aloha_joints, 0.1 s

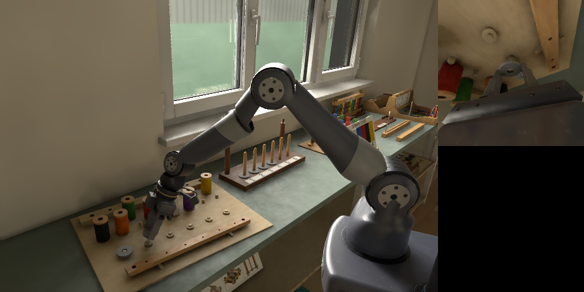R joints -10 57 71 27 33 125, 658 157 57, 31 30 -90, -70 72 0, 43. Torso joints 455. Base. Camera 160 793 649, 37 -85 -38, -91 -40 1
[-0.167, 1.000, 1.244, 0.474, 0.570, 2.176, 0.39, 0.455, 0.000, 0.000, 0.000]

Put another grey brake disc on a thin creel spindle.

[-0.110, 0.910, 1.322, 0.467, 0.583, 2.181, 0.30, 0.455, 0.000, 0.000, 0.000]
